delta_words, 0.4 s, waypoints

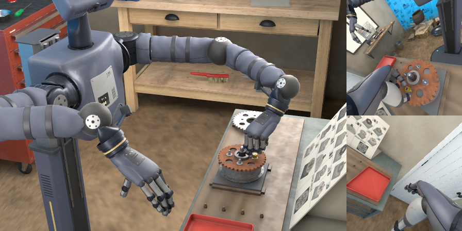R -88 721 934, 0 100 0, 91 0 -42, 96, tips 15 -12 123, 21 106 124, 4 106 125, -13 107 122, -28 104 102. L 220 854 1320, 0 100 0, 82 0 57, 9, tips 15 -29 124, 15 -64 125, 6 -43 73, -10 -40 63, -22 -39 57. Base. Camera 1826, -2 48 88, 100 4 0

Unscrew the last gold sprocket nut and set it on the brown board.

R right 0 tipaway 0 L left 1 cw 35 open 1t500500500i500501500m500500501r500500503l501500503 B500500500
